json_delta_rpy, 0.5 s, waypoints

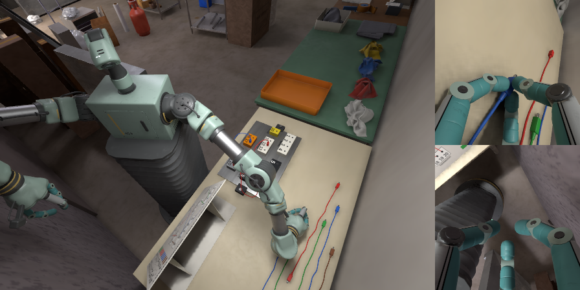R 436 -119 402, 0 0 -100, 0 -100 0, 23, tips 0 -19 146, 17 9 147, -17 10 147. L 255 711 14, -72 47 -51, -43 28 86, 9, tips 0 15 147, 11 0 143, -11 0 143. Base. Camera 569 456 947, -58 -16 -80, -13 99 -10

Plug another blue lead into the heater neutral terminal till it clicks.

{"right": {"thumb": {"thumb_x": 0.0, "thumb_y": -0.1, "thumb_z": 0.0}, "index": {"index_x": 0.1, "index_y": 0.0, "index_z": 0.0}, "middle": {"middle_x": 0.3, "middle_y": -0.2, "middle_z": -0.2}}, "left": {"position": {"x": 0.2, "y": 0.1, "z": 32.1}, "grip": 0.00, "thumb": {"thumb_x": 0.0, "thumb_y": -0.1, "thumb_z": 0.0}, "index": {"index_x": -16.7, "index_y": 2.8, "index_z": -9.1}, "middle": {"middle_x": 16.8, "middle_y": 3.0, "middle_z": -9.2}}}
